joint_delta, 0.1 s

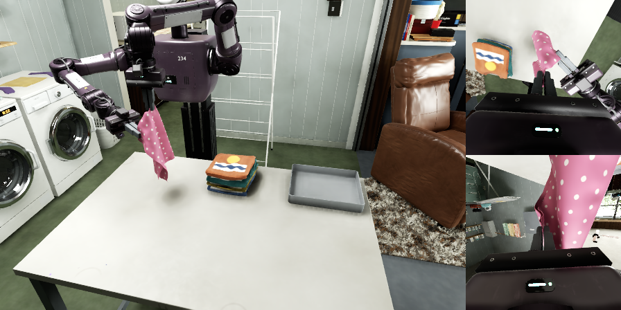R joints 85 54 -101 114 2 0 81, 552 19 1068, 48 86 -18, -88 48 -1, 3. L joints 141 6 -128 76 -73 58 161, 524 58 1158, -2 -4 -100, 17 -99 4, 4. Torso joints 705. Base. Camera 1370 522 1513, -84 -19 -51, -21 98 -1

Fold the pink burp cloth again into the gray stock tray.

R529509504503449524517497 L509518501520518497450501 B500500500
